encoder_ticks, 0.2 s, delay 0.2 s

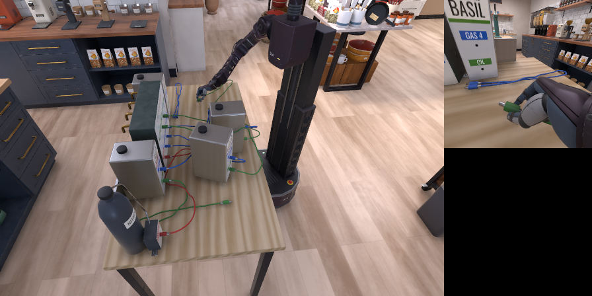R joints -3 51 -34 100 -17 -47 136, 451 -309 912, 55 31 -78, 51 -86 2, 6, tips 14 26 105, 13 50 106, 6 38 53, -9 35 47, -18 35 43. Torso joints 851. Base. Camera 947 964 1830, -32 -62 -71, -88 47 0
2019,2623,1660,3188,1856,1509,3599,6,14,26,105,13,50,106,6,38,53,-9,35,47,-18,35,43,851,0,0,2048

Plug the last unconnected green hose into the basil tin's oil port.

2058,2607,1657,3180,1931,1469,3577,0,14,41,100,16,35,101,5,38,53,-9,35,47,-18,34,43,851,0,0,2048
